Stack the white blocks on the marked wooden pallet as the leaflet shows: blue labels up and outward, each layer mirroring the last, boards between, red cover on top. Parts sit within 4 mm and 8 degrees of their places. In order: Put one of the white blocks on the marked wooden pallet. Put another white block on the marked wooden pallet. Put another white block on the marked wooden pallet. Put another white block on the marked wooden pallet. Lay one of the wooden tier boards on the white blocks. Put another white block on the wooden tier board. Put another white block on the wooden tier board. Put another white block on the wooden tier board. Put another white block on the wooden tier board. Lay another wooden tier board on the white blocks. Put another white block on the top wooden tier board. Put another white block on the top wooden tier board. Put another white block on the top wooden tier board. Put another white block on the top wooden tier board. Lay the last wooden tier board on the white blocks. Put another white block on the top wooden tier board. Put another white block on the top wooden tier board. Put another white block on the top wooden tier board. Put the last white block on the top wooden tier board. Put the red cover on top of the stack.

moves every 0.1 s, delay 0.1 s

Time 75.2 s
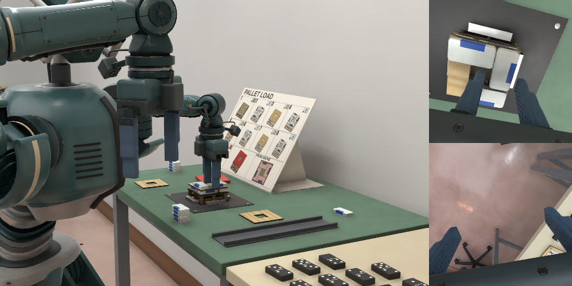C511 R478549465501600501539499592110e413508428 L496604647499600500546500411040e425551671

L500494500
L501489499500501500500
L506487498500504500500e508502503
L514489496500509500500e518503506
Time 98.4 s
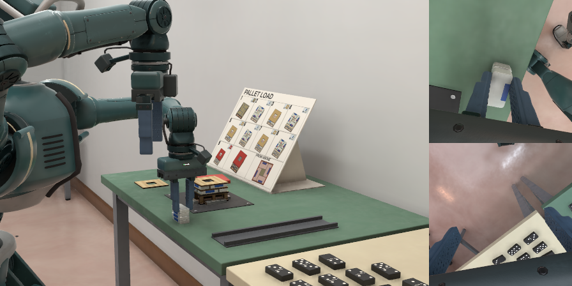C511 R473549507500600501504499600110e425508449 L479608604499600500412499452025e457552676

hold
L500497500
L500491500
L501486503
L502484509
L504484523
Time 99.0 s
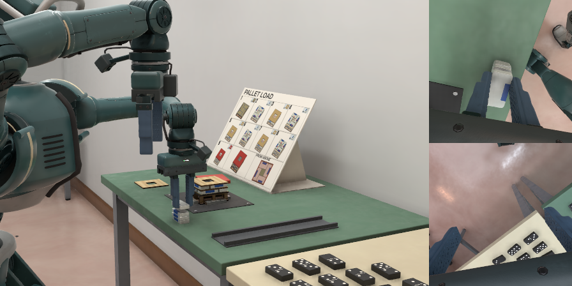C511 R473549507500600501504499600110e425508449 L479604604500600500412499452025e457551676

L508484543
L511486559501501500500
L512488567
L512491567501501500500e456496526
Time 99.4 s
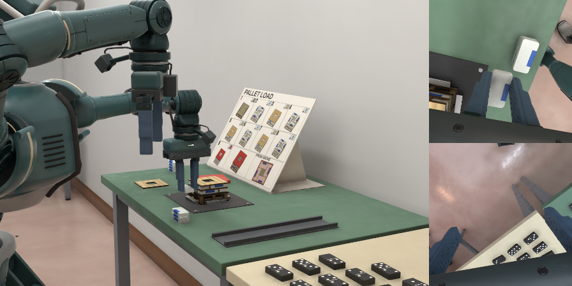C511 R473549507500600501504499600110e425508449 L482598620499600500412499452025e445549686

L512494566501501500500
L510497553
L506500533501501500500
L504500516
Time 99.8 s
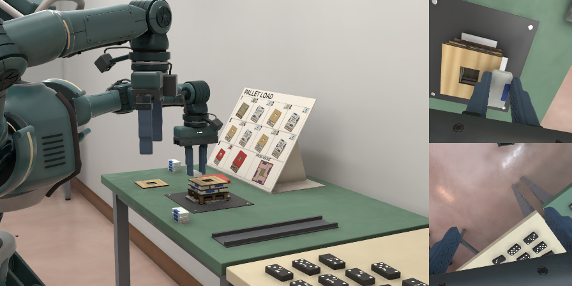C511 R473549507500600501504499600110e425508449 L486595646499600500411499454025e429549694

L502500506
hold
L500500500
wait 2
L500505500
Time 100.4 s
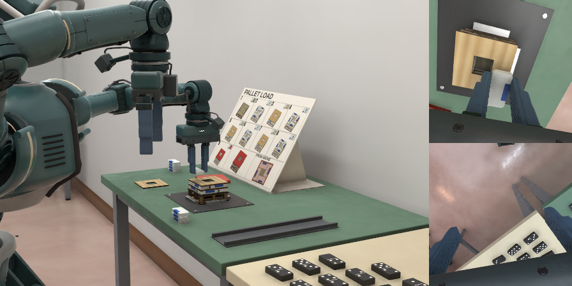C511 R473549507500600501504499600110e425508449 L487595651499600501411500454025e427549695

L500510500499501500500
L500512500
L500510500
L500508500
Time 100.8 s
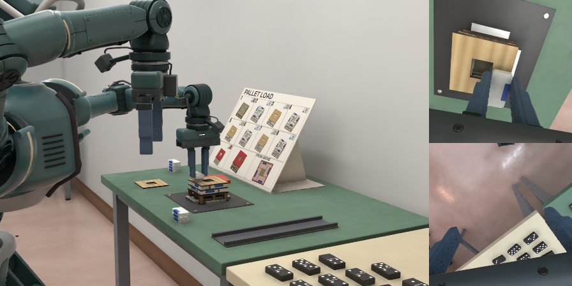C511 R473549507500600501504499600110e425508449 L487598651499600500411499455025e427550695

L501505500
L500503500
hold
hold
